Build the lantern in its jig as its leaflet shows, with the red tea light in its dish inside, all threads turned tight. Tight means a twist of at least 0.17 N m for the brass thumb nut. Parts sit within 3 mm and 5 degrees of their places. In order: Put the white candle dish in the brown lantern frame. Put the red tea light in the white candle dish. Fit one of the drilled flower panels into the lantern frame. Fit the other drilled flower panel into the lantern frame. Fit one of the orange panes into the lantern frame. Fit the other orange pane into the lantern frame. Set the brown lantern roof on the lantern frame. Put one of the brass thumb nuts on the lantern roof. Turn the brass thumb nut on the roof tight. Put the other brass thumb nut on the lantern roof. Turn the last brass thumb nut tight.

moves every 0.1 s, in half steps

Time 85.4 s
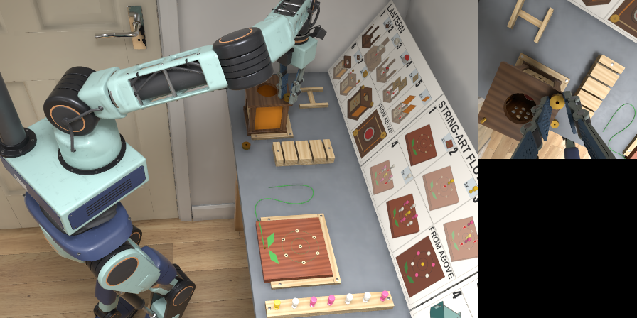C549 R538724512499600501576501435024e504635433

R500500500500610500500
R500500500500616500500
R500500500500620500500
R500500500500618500500e486474517
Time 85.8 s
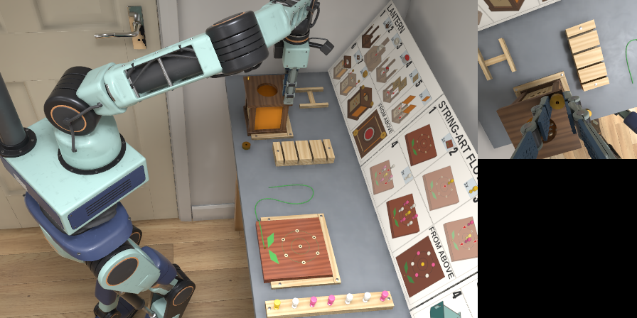C549 R538724512499600501493501400024e501629436

R500500500500618500500
R500500500500616500500
R500500500500618500500
R500500500500616500500e483474523
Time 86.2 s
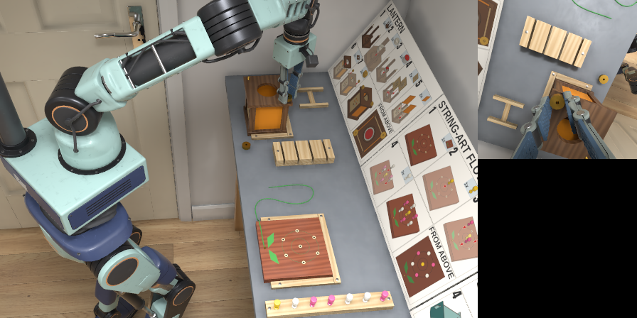C549 R538724512499600501418500443024e498622440

R500500500498616501500
R500500500498616501500
R500500500500616500500e482476526
R500500500500616500500
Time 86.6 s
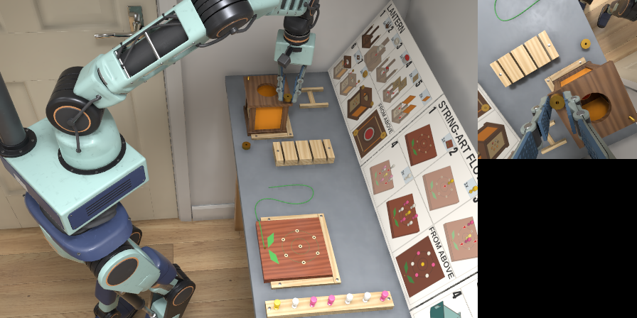C549 R538724512499600501403499526024e494617446

R500500500500616500500
R498500501498616501500
R498500501498618501500e481484528
R498500501500618500500
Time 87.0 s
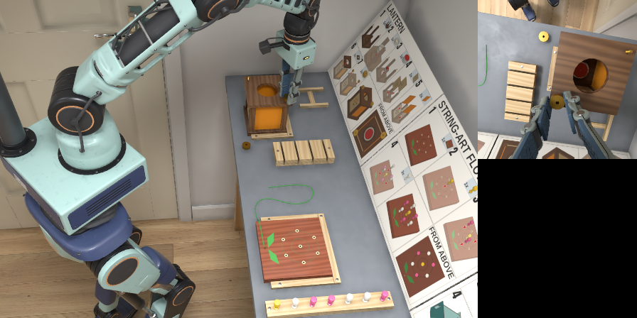C549 R538724512499600501449498586024e490613452

R500500500499616498500
R500500500500618500500
R500500500500616500500e482490526
R498500501500616500500
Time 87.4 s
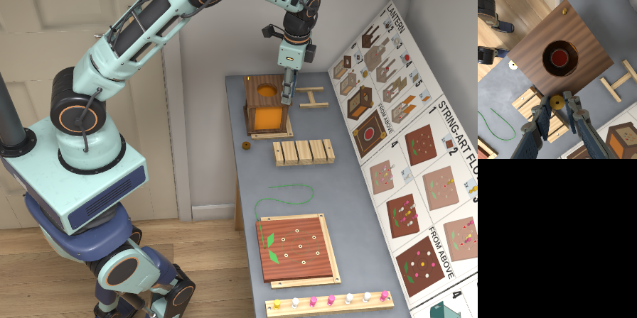C549 R538725512499600501544499590024e485609458

R498500501500616500500
R499500503498616501500
R501500502498616501500e484494529
R500500500499618498500
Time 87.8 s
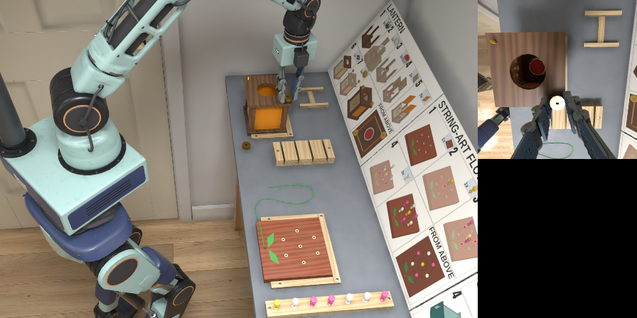C549 R538725512498600501597501524023e481608465

R500500500499618498500
R500500500500616500500e483498527
R500502500500606500500
R500500500498580501500
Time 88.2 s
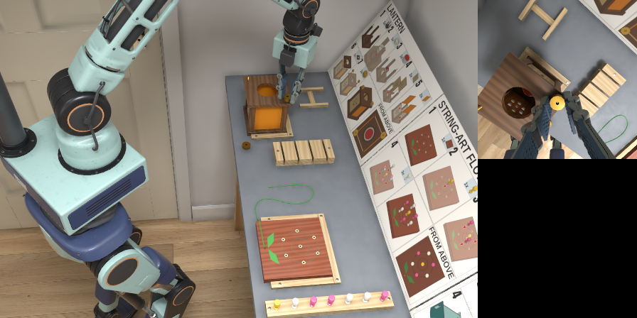C549 R538725512499600501586502450023e477607471

R500500500498538501500
hold
hold
R500500500500500500510
